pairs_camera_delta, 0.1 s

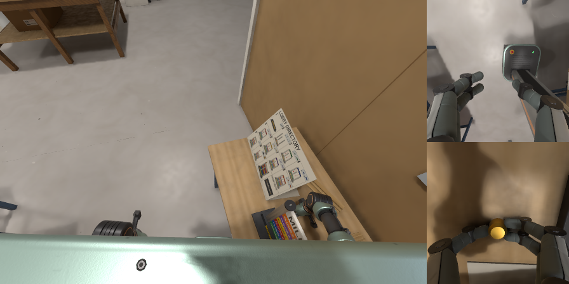R 430 374 880, 0 56 83, -97 20 -13, 21, tips 0 -21 129, 12 17 131, -12 16 130. L -250 359 604, -3 55 83, 100 7 -1, 49, tips 0 34 146, 12 -32 146, -12 -32 146. Base. Camera 943, 0 -55 -83

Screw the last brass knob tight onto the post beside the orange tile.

R: position x=+0 y=-1 z=+0 grip=-15 thumb thumb_x=+0 thumb_y=+4 thumb_z=-2 index index_x=+0 index_y=-4 index_z=-1 middle middle_x=+0 middle_y=-3 middle_z=-1 | L: position x=+0 y=+0 z=+0 grip=+1 thumb thumb_x=+0 thumb_y=+0 thumb_z=+0 index index_x=+0 index_y=+0 index_z=+0 middle middle_x=+0 middle_y=+0 middle_z=+0 | base forward=+0 left=+0 turn_left=+0.0
